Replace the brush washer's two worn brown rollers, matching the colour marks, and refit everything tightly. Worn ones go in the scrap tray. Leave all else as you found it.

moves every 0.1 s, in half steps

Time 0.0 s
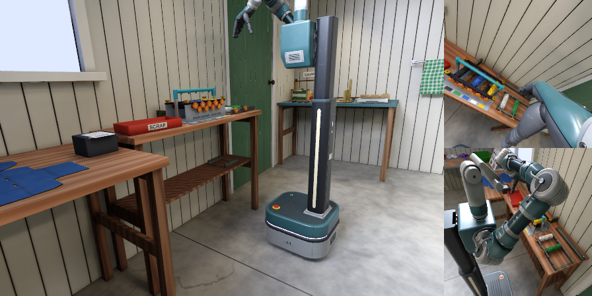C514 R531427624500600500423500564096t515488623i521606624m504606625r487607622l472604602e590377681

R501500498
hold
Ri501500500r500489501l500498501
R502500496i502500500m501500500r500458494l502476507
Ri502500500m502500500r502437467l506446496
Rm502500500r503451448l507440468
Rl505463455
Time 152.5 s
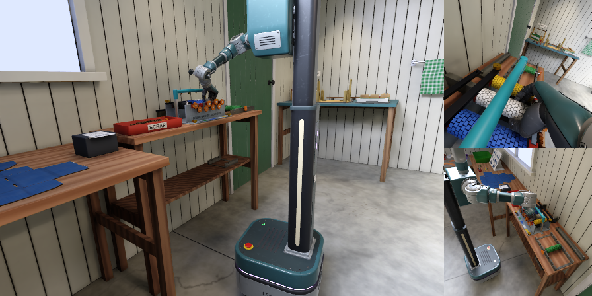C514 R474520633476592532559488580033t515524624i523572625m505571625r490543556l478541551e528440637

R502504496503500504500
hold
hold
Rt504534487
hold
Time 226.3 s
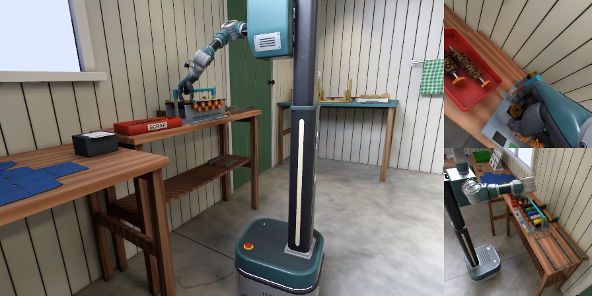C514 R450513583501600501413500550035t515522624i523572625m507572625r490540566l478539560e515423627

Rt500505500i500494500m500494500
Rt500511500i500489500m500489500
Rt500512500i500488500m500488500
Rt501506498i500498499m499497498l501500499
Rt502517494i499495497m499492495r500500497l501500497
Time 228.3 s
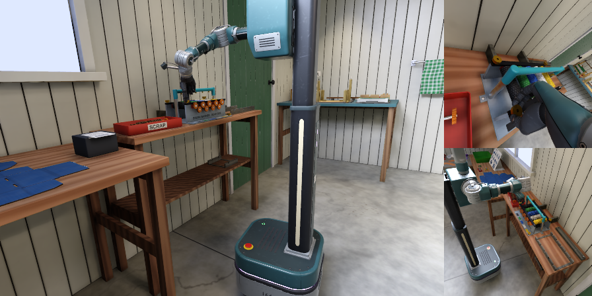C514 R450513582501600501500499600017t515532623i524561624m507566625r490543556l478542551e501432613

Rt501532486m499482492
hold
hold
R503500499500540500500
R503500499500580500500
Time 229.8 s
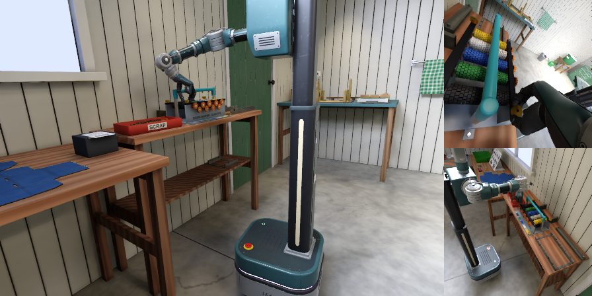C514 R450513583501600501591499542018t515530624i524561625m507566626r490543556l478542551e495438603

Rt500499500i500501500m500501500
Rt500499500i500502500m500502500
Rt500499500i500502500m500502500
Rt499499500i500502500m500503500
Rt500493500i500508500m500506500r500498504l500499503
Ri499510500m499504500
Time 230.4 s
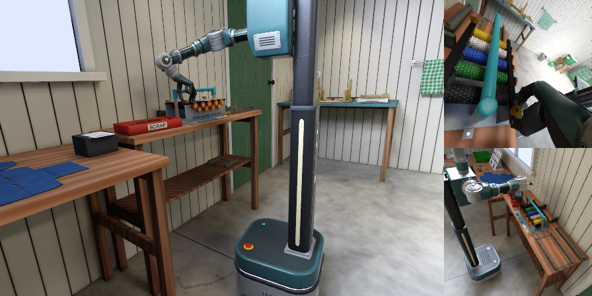C514 R450513583501600501590499543028t514526624i525566625m508571626r490543557l478542551e495438603

Rt500496500i499506500r500498507l501498506
Rt500499500r500500504l500499503
R501498498500478500500r500500504l500500503
R500498496500438500500l500500502
R500498496500408500500r500500502
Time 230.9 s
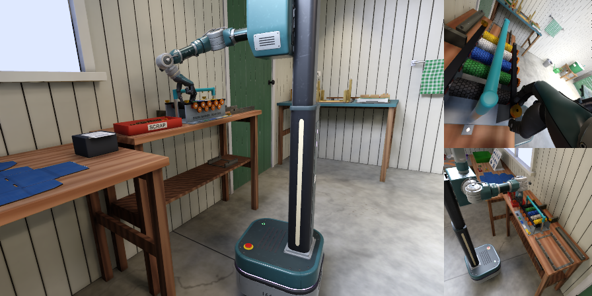C514 R450513583501600501581499559036t514521624i524572625m507573626r490541564l478540557e495437603

R502498496498396499500r500500502
R504498497498394499500l501500501
R502498496500396500500r500499501
R502498496499396502500m500499499
R502498496498396499500l500499501e538484553
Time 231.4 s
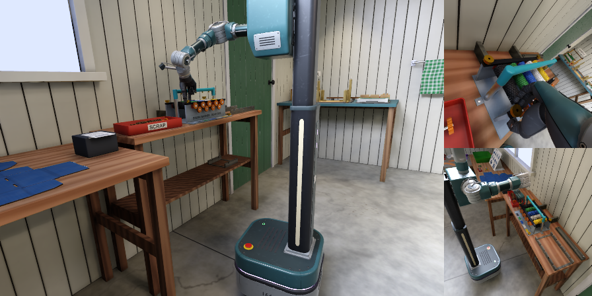C514 R450513582501600501501499600036t514521624i524572625m507572625r490540566l479540559e499427609

R502498496498396499500
R501500498497396501500
R502498496499418502500
R504498497500458500500
hold
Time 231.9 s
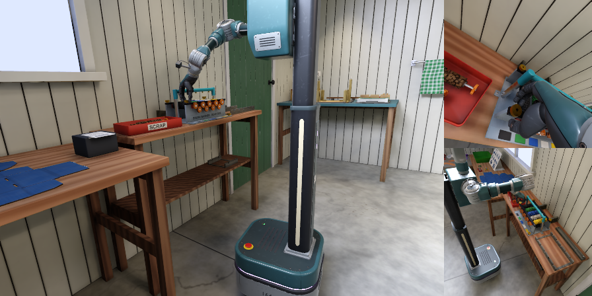C514 R451513583501600501434500575036t514521624i524572625m507572625r490540566l479539560e509423621

R499500497
Rt501505500i500496500m500495500
Rt501510500i500490500m500490500
Rt500511500i500490500m500489500
Rt500506500m499500500
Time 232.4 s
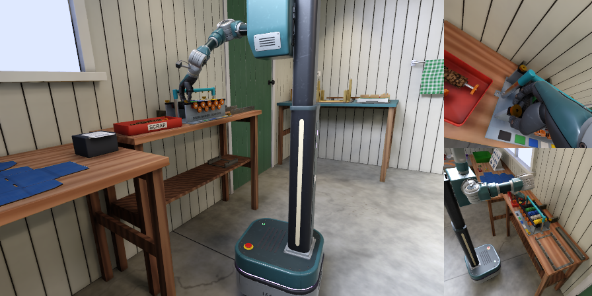C514 R450513583501600501433500574021t515528624i524565625m507565626r490540566l479539560e509423621

Rt500506498i499500499m499497498r500500499l500500499
Rt502520492i498494497m499490495r500500497l501500498
Rt502522491i498492497m500488495l501500497
Rt502519493r500500497
Rt501521493i499489497m500486495r500500497l501500497
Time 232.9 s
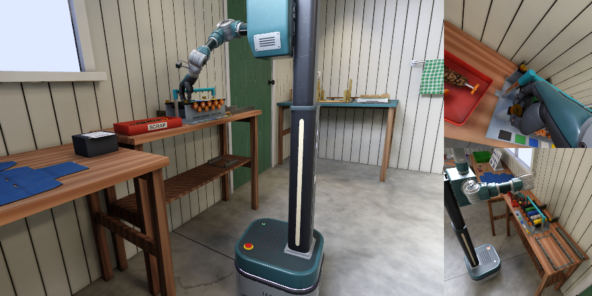C514 R450513583501600501433501574019t516531623i523565624m506566625r490540563l479539557e509423621

Rr500500497
Rr500500497l500501498
Rt501522492r500500497l500500498
hold
R501498498500518500500r500501498l500501498
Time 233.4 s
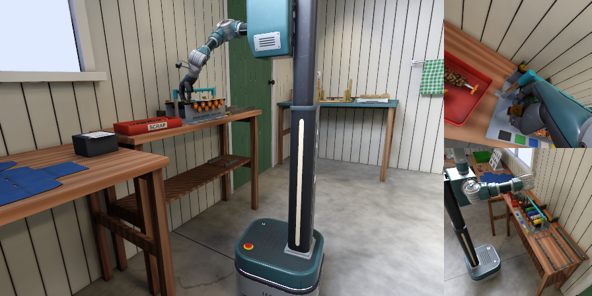C514 R450513583501600501433501574018t516531624i524563624m506565625r490540559l479539553e509423621

R501498498502550501500
R498498499502576501500
R501498498503586499500t503524491m499486494r499501499l500501499
R503498499503588499500t507527489i498491497m498483493
R504500500503588499500t510530487i498491496m498480491r500501499l500501499
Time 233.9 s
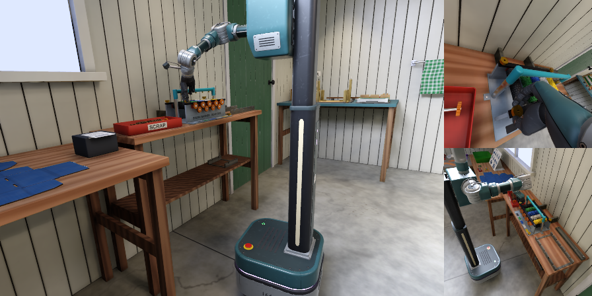C514 R450513582501600501487499599017t508532623i524560624m507567626r490541557l478541551e501429613

R506498501500570500500t513531486i498490496m498478490r500501499
R507498499500536500500t516531487r500502499
Rt518530487
R507498499
Rt518530486i496490496m502479490
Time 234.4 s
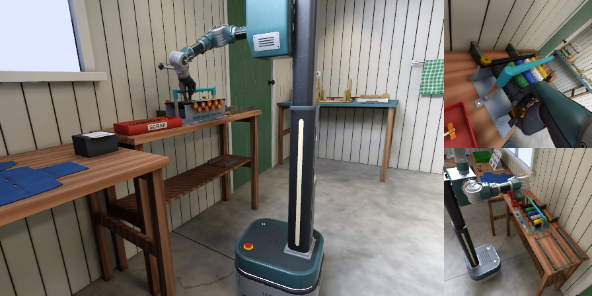C514 R450513582500600501518499598015t506533622i525560624m503566625r490543556l478542551e499432609

Rt510516495i498495498m501489496
Rt499500500i500499500m499500500
Rt499499500i500501500m499501500
Rt500499500m499501500
Rt501499500i499502500m499502500
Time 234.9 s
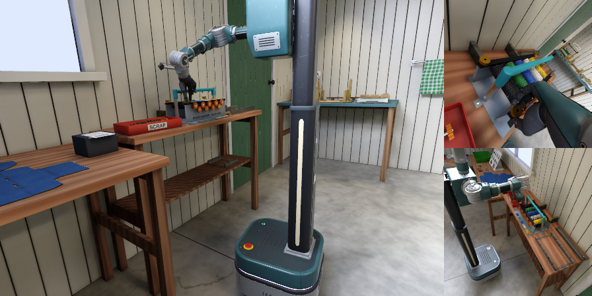C514 R450513583501600501518499598020t506530623i526563624m504567626r490543556l478542551e499432609

Rt500498500m499503500
Rt504492500i499507500m501506499r500498503l500499503
Rt507491501i499509500m502503499r500497504
Rt507494501i498508501m502501500r500498506l501498506
Ri499502501m502500500r500499503
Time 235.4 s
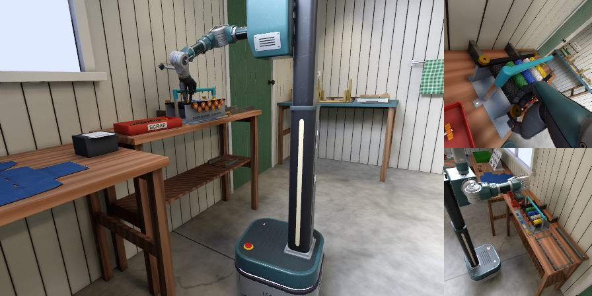C514 R450513583501600501518499598035t512522623i525572625m505572625r490540560l478540555e499432609

R501486498t502500501r500500502l500500503
R503466499i500499500m501500500r500500502l500500502
R520456514t501501500l500500502
R549466540501500503500r500500502
R570478565502498505500t501500500r500500502
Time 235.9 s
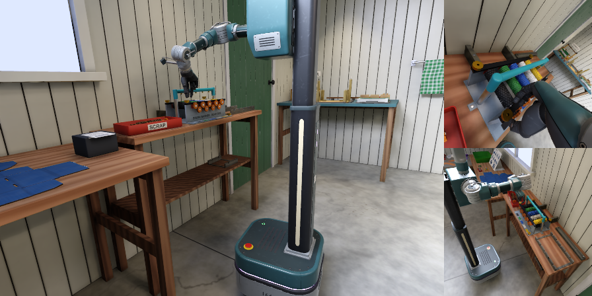C514 R454506586500600501518499598035t514522624i524572625m506572625r490540564l478539559e503427615

R582490573501498507500r500500502
R584496574501498507500
R585498572502498505500e587480571
R582496573502498505500e590478561
R580496572502496505500e600486559
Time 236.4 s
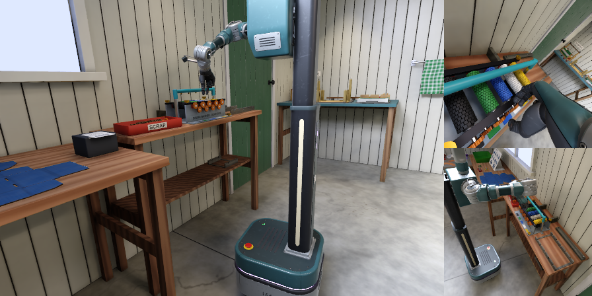C514 R475505606493600502516499599035t515522624i524572625m506572625r490540566l478539559e524422634

R582496573502496505500e609494555
R583496571502498505500
R582496573502498505500
R582496573501498507500e648526539
R580500572501498507500e660544529
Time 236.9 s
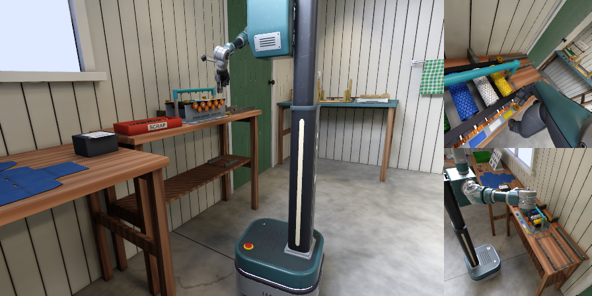C514 R496504626488599502513500599035t515522624i524572625m506572625r490540566l478539559e556423646

R582504573504498506500e660550511
R568528561503498504500e632552500
R545564540503500504500e573550497
R519592521
R500604509
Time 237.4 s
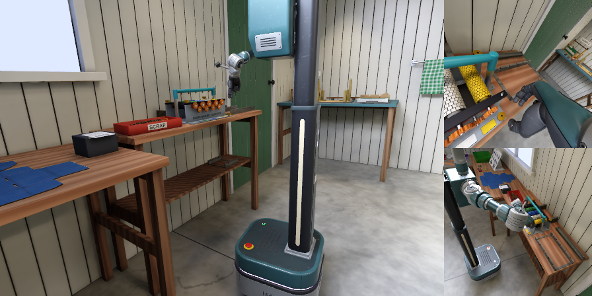C514 R510516640484599503512499599035t515522624i524572625m506572625r490540566l478539559e581435648

R494594504e468540502
R496572503
R500542500
R498516499
hold
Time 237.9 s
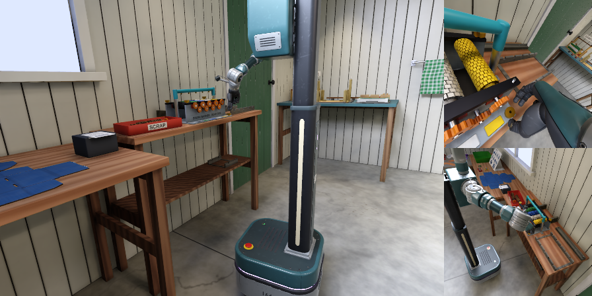C514 R509532641484599503512499599035t515522624i524572625m506572625r490540566l478539559e574442648

hold
R501498498
R500504500
R496516500
R493524501
R496526500
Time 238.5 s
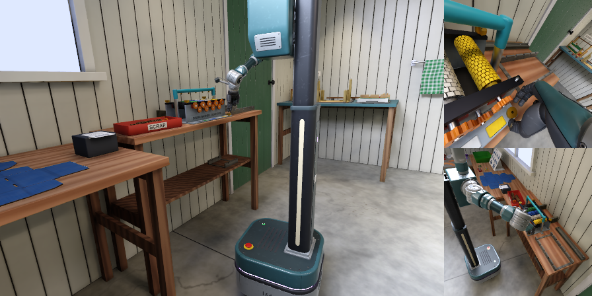C514 R508535641484599503512498599035t515522624i524572625m506572625r490540566l478539559e572443648

R500524500
R502522496
R502516496
hold
hold
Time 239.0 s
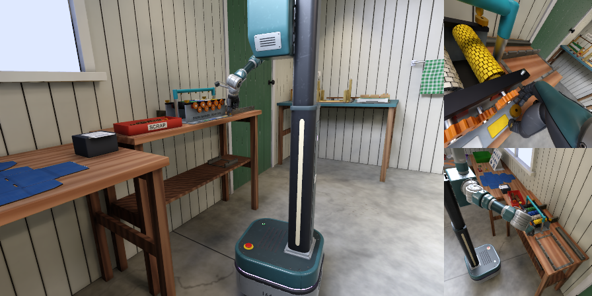C514 R508540642484599504512498599035t515522624i524572625m506572625r490540566l478539559e570445648

Rt500503500i500498500m500497500
Rt500505500i500496500m500495500
Ri500496500m500495500
Rt500504500i500496500m500496500
Rt500505499i499498500m500498499
Rt502521493i498490497m500490496r500500498l501500499
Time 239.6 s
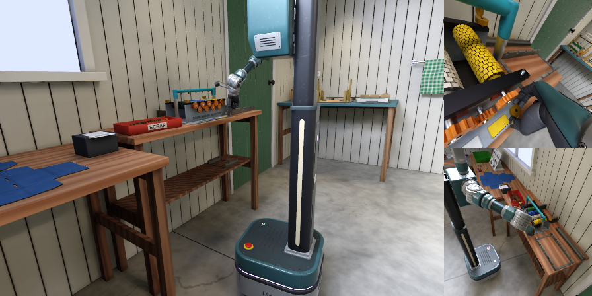C514 R508540642484599504512498599024t515528624i524566625m506566625r490540566l478539559e570445648

Rt500503500i500499500m500498500r500500501l501500500
Rt501513497i499492498m500493498r500500499l500500499
Rt502524491i499487496m499487495r500500497l500500497
Rt503526490i498487496r500500497
Rt502522493m499489496r500500497
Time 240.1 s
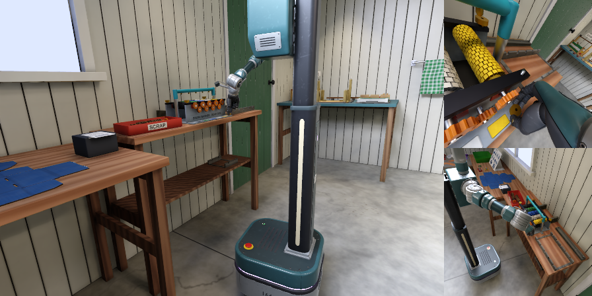C514 R508540642484599504512498599019t515531624i524565625m506564625r490540563l479540556e570445648

Rt502517495i499490498m500491497r500500497l501501498
Rt501513496i499492498m500493498l501501498
Rt501510497i499494498m500495498r500500497l500501498
Rt501507498i499496499m500496499l500500498
R502498496t501504499i500497499m500498499r500501498l500500498
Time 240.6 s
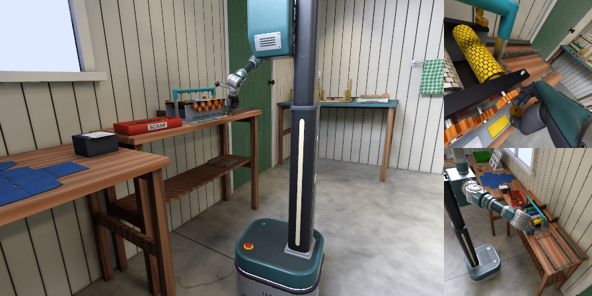C514 R508539642484599504512498599020t515529624i523565625m506564625r490540559l479541553e570445648

R504482496t500504500i500498500
R506462492t500503500m500499500r499502500l500500501
R509442491t500505499r499501501
R509430491500498500500t500504499r500500502l500500502
R505414494t500503499
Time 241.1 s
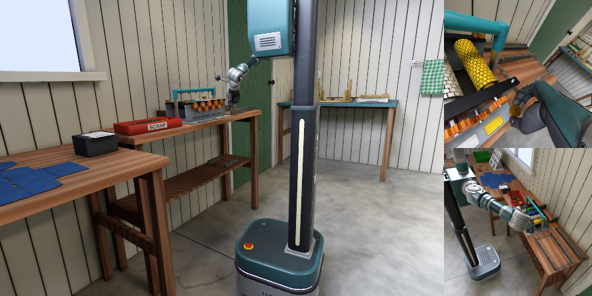C514 R510529640484599503512499599021t515529624i524565626m506565626r490541559l478541554e577441648

R503402495t500502499i500498499r500500502l501499502
R499398497500502500500m500499499r500500502e538468497
R495404502500506500500t501502500i500499500r500500502l500499502e523472498
R476434512500518500500t501504500e486478502
R461470523500528500500t501509498i499496499m500497499l500501500e448484505
